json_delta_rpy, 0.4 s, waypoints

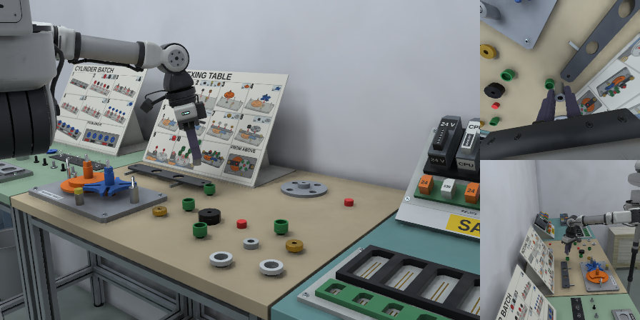R 747 173 98, 16 -13 -98, 67 74 1, 18. Base. Camera -24 -594 368, 75 61 -26, 63 -78 -2

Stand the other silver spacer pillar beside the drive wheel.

{"arm": {"position": {"x": -74.0, "y": 130.1, "z": 16.1}, "rotation": {"roll": -0.3, "pitch": 0.6, "yaw": -3.5}, "grip": 0.09}, "base": {"forward": -0.1, "left": 0.0, "turn_left": 0.0}}
